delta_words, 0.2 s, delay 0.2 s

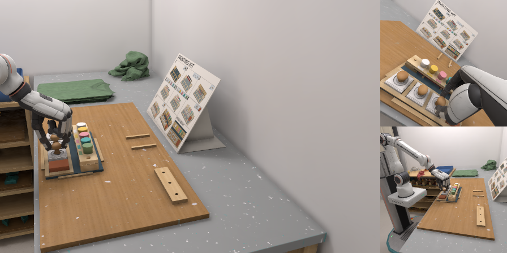R -408 541 1071, 0 100 0, 93 0 36, 13, tips 22 42 177, 22 90 179, 9 63 92, -14 60 81, -31 59 74. Base. Camera 1416, 2 40 92, 100 -4 0

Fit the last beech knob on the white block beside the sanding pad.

R down 1 tipaway 0 open 9t500493500i500508499m500499503r500499503l500499502 B500500500
